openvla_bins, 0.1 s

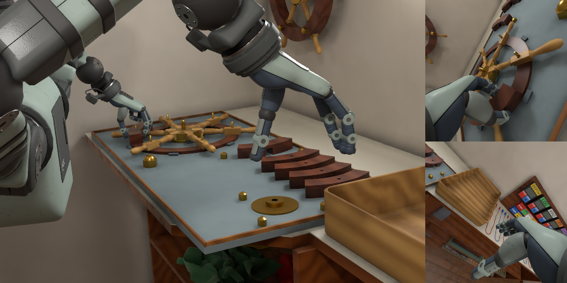R 98 7 686, 7 96 28, 98 -12 18, 81, tips 13 -10 103, 18 89 104, 3 90 105, -11 90 102. L -204 -22 1605, 6 94 33, -99 10 -10, 33, tips 12 -15 105, 20 -60 105, 6 -61 106, -8 -35 47. Base. Camera 438, -7 -96 -27

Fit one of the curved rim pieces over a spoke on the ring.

128 128 128 128 128 128 255 128 128 128 128 128 128 128 128 128 128 128 128 128 125 127 128 128 128 111 128 130 128 128 126 128 128 126 128 128 128 128 128 128 128
